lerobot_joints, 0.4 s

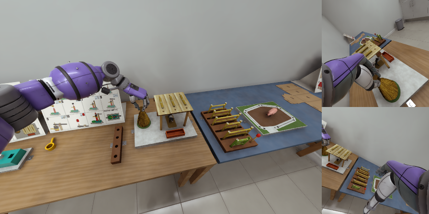R joints -4 83 91 121 102 -115 27, 274 -400 471, 0 0 -100, 100 0 0, 96, tips 15 -12 123, 21 106 124, 4 106 125, -13 107 122. L joints 102 37 -87 73 118 -63 -63, 547 102 154, -3 -4 -100, -2 100 -4, 6, tips 15 -35 124, 25 -55 126, 6 -56 125, -11 -42 56. Torso joints 460. Base. Head 0 45. Camera 155 0 550, 71 0 -70, 0 -100 0
{"right_j1.pos": -3.8, "right_j2.pos": 82.8, "right_j3.pos": 90.9, "right_j4.pos": 121.1, "right_j5.pos": 102.1, "right_j6.pos": -114.8, "right_j7.pos": 26.6, "right_grip.pos": 100, "right_thumb_x.pos": 14.9, "right_thumb_y.pos": -12.0, "right_thumb_z.pos": 123.1, "right_index_x.pos": 21.1, "right_index_y.pos": 105.7, "right_index_z.pos": 124.2, "right_middle_x.pos": 3.9, "right_middle_y.pos": 106.3, "right_middle_z.pos": 125.3, "right_ring_x.pos": -12.6, "right_ring_y.pos": 106.7, "right_ring_z.pos": 121.6, "left_j1.pos": 101.9, "left_j2.pos": 37.4, "left_j3.pos": -87.5, "left_j4.pos": 73.3, "left_j5.pos": 118.1, "left_j6.pos": -63.4, "left_j7.pos": -62.6, "left_grip.pos": 6, "left_thumb_x.pos": 14.9, "left_thumb_y.pos": -34.5, "left_thumb_z.pos": 124.0, "left_index_x.pos": 25.0, "left_index_y.pos": -54.9, "left_index_z.pos": 125.8, "left_middle_x.pos": 6.2, "left_middle_y.pos": -55.7, "left_middle_z.pos": 125.0, "left_ring_x.pos": -10.7, "left_ring_y.pos": -42.4, "left_ring_z.pos": 56.4, "t1.pos": 460.0, "forward.pos": 0.0, "left.pos": 0.0, "turn_left.pos": 0.0, "pan.pos": 0.1, "tilt.pos": 44.7}

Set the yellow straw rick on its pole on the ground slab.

{"right_j1.pos": -3.8, "right_j2.pos": 82.8, "right_j3.pos": 90.8, "right_j4.pos": 121.1, "right_j5.pos": 102.1, "right_j6.pos": -114.8, "right_j7.pos": 26.6, "right_grip.pos": 100, "right_thumb_x.pos": 14.9, "right_thumb_y.pos": -12.0, "right_thumb_z.pos": 123.1, "right_index_x.pos": 21.1, "right_index_y.pos": 105.6, "right_index_z.pos": 124.3, "right_middle_x.pos": 3.9, "right_middle_y.pos": 106.3, "right_middle_z.pos": 125.3, "right_ring_x.pos": -12.6, "right_ring_y.pos": 106.7, "right_ring_z.pos": 121.6, "left_j1.pos": 101.5, "left_j2.pos": 37.4, "left_j3.pos": -87.4, "left_j4.pos": 73.1, "left_j5.pos": 117.9, "left_j6.pos": -63.1, "left_j7.pos": -63.0, "left_grip.pos": 0, "left_thumb_x.pos": 15.4, "left_thumb_y.pos": -35.8, "left_thumb_z.pos": 123.5, "left_index_x.pos": 24.4, "left_index_y.pos": -53.7, "left_index_z.pos": 125.2, "left_middle_x.pos": 6.2, "left_middle_y.pos": -55.1, "left_middle_z.pos": 124.4, "left_ring_x.pos": -10.7, "left_ring_y.pos": -43.4, "left_ring_z.pos": 55.9, "t1.pos": 460.0, "forward.pos": 0.0, "left.pos": 0.1, "turn_left.pos": 0.0, "pan.pos": 0.0, "tilt.pos": 44.7}
